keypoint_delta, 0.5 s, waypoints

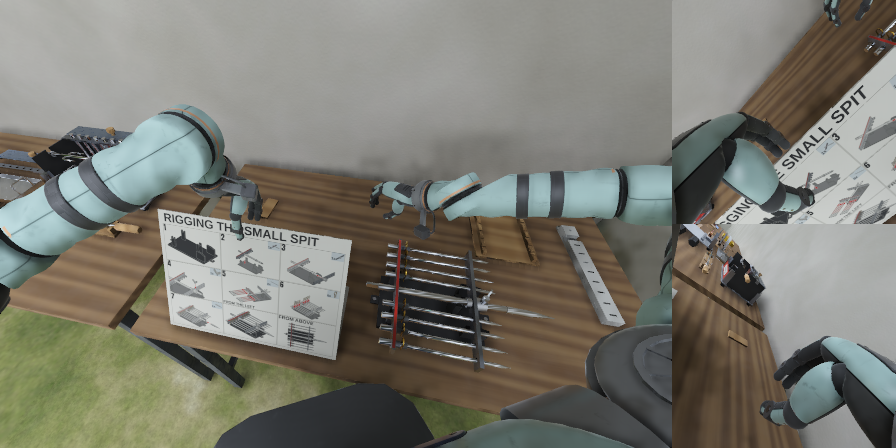R 109 458 449, -24 94 24, -66 -34 67, 26, tips 13 20 104, 18 59 106, 3 59 106. L -158 374 326, -5 97 -25, -17 -25 -95, 49, tips 13 -8 104, 18 -70 105, 4 -70 105. Base. Camera 681, 1 75 66, 100 -1 0

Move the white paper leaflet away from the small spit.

R502496502502502497496499503t500497501i500503500m500502500 L501490490497498496501501504t500501500i500500500m500500500
